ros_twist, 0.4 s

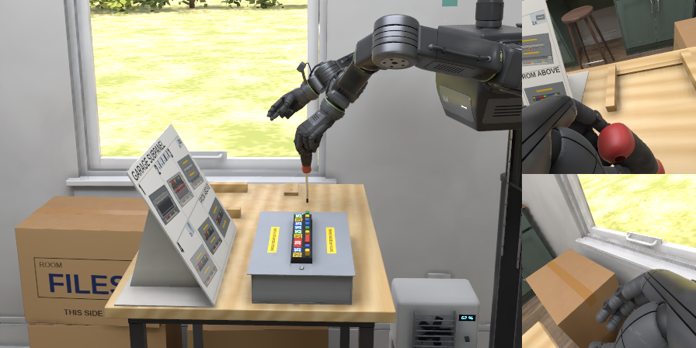R 518 -400 191, 72 34 -60, 26 -94 -22, 18, tips 13 24 104, 20 54 105, 5 55 105, -8 34 56, -18 33 50. L 483 -70 165, -4 -37 -93, -97 -22 13, 13, tips 13 -25 104, 20 -58 106, 4 -44 102, -8 -36 47, -18 -35 43. Base. Camera 861 1698 619, -14 -95 -27, -99 15 -1

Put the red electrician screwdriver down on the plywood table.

right_twist: {linear: {x: 0.000, y: 0.000, z: 0.000}, angular: {x: 0.00, y: 0.00, z: 0.00}}
right_gripper: {position: 0.018}
right_thumb: {thumb_x: 0.000, thumb_y: 0.000, thumb_z: 0.000}
right_index: {index_x: 0.000, index_y: 0.000, index_z: 0.000}
right_middle: {middle_x: 0.000, middle_y: 0.000, middle_z: 0.000}
right_ring: {ring_x: 0.000, ring_y: 0.000, ring_z: 0.000}
right_little: {little_x: 0.000, little_y: 0.000, little_z: 0.000}
left_twist: {linear: {x: 0.010, y: 0.074, z: -0.047}, angular: {x: -0.41, y: 0.06, z: 0.00}}
left_gripper: {position: 0.000}
left_thumb: {thumb_x: 0.000, thumb_y: 0.000, thumb_z: 0.000}
left_index: {index_x: 0.000, index_y: 0.000, index_z: 0.000}
left_middle: {middle_x: 0.000, middle_y: 0.000, middle_z: 0.000}
left_ring: {ring_x: 0.000, ring_y: 0.000, ring_z: 0.000}
left_little: {little_x: 0.000, little_y: 0.000, little_z: 0.000}
cmd_vel: {linear: {x: 0.000, y: 0.000}, angular: {z: 0.000}}
